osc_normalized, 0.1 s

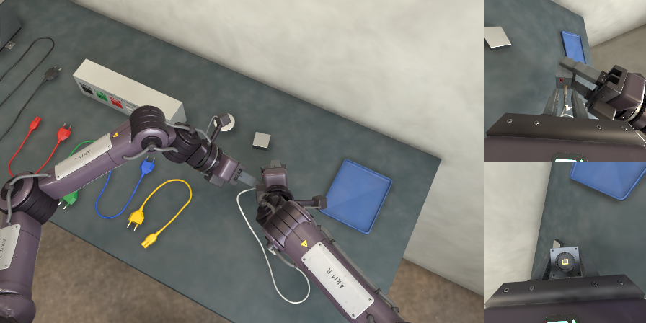R 633 -52 103, 68 26 -69, -59 -38 -72, 50. L 591 -14 120, 17 -73 -67, -36 -67 64, 24. Camera 187 -193 1160, 38 20 -90, 41 -91 -3

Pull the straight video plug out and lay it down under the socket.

[0.000, 0.000, 0.000, 0.000, 0.000, 0.000, 0.28, 0.004, -0.013, -0.010, 0.000, 0.000, 0.000, 0.57]
